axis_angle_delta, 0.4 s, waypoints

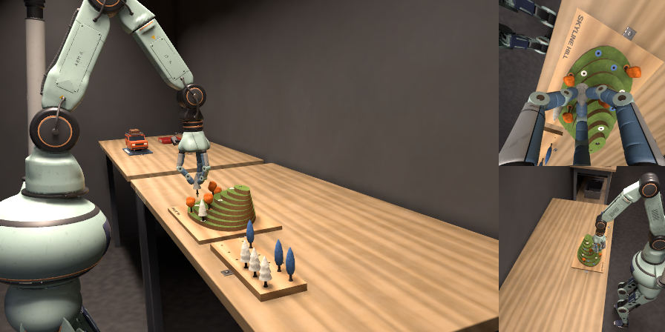R 362 2 108, 0 -1 -100, 100 -7 0, 14, tips 0 -15 145, 13 8 145, -12 7 145. Base. Camera 0 -1280 397, 38 91 -19, 92 -39 -4

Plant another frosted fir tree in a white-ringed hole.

position: 0.0 1.2 -2.1; rotation: 0.91 -0.38 -0.17 0.5; gripper: 0.0; thumb: 0.0 0.8 -0.3; index: -0.9 -0.5 -0.5; middle: 1.0 -0.5 -0.5
